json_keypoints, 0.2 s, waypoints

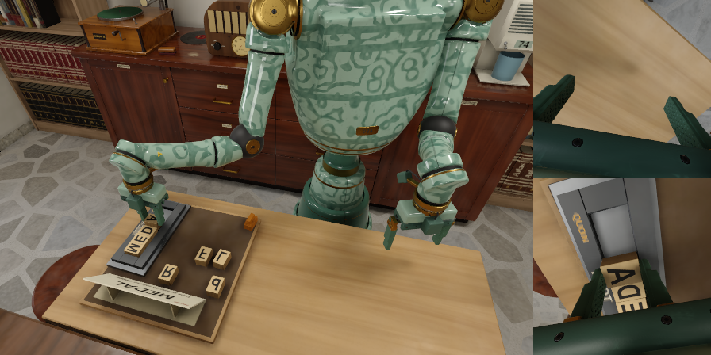R 220 -594 58, 0 0 -100, 41 91 0, 41. L 409 45 101, 0 0 -100, 0 100 0, 110. Camera 853 -335 725, -75 7 -66, 11 99 -2
{"right": {"points": [219.8, -594.1, 178.3, 207.8, -622.1, 58.3, 232.5, -566.5, 58.3]}, "left": {"points": [409.1, 45.1, 221.4, 409.0, 110.1, 101.4, 408.9, -19.9, 101.3]}}

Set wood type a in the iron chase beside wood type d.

{"right": {"points": [221.2, -594.2, 173.5, 211.1, -617.9, 53.5, 232.0, -571.0, 53.5]}, "left": {"points": [409.2, 45.2, 221.3, 409.1, 110.3, 101.3, 409.1, -19.7, 101.3]}}
